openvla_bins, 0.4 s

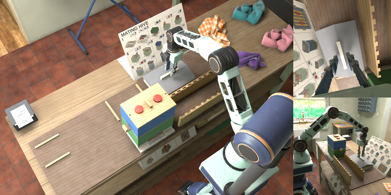R 128 -150 1748, -3 51 86, 57 71 -41, 34. Base. Camera 2403, 2 -51 -86

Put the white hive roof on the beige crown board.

127 135 141 128 128 128 63 128 128 128
